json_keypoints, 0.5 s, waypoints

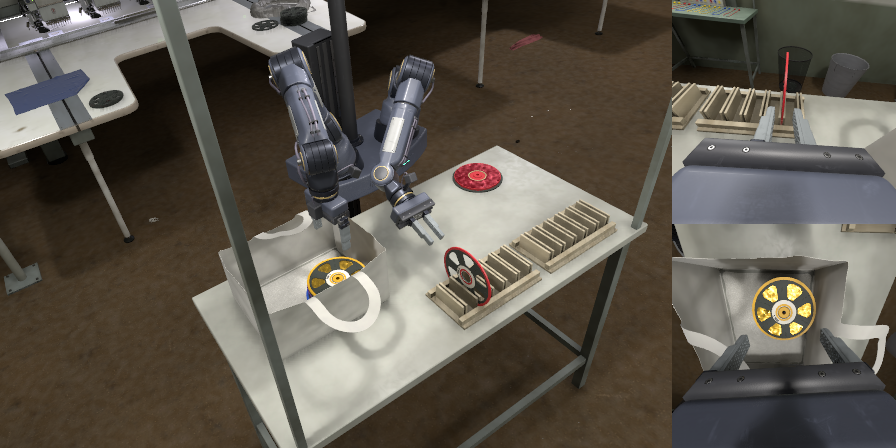R 432 -494 206, 0 0 -100, 100 -7 0, 103. L 567 -265 117, 92 -15 -37, -17 -99 0, 26. Base. Camera 1232 -1085 1051, -62 47 -63, 67 73 -11
{"right": {"points": [431.8, -494.8, 325.9, 370.8, -490.0, 205.8, 493.4, -498.6, 206.1]}, "left": {"points": [457.5, -246.5, 161.2, 563.6, -287.5, 116.5, 571.2, -242.6, 116.6]}, "base": [0.0, 0.0, 0.000]}

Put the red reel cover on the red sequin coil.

{"right": {"points": [432.1, -493.7, 325.9, 371.2, -489.1, 205.7, 493.9, -497.6, 206.1]}, "left": {"points": [497.9, -251.4, 143.2, 603.5, -293.2, 98.4, 611.5, -248.4, 98.5]}}
